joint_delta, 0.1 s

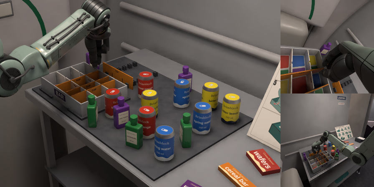R joints 16 13 95 27 -78 -40, 642 -52 970, 5 5 -100, 90 43 7, 8, tips 20 43 148, 31 69 150, 8 69 150, -13 49 80. Torso joints 790. Camera -464 -716 1556, 80 36 -49, 40 -91 -1

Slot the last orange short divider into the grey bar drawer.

R476494495405573642499t500501500i500500499m500500500r500500500
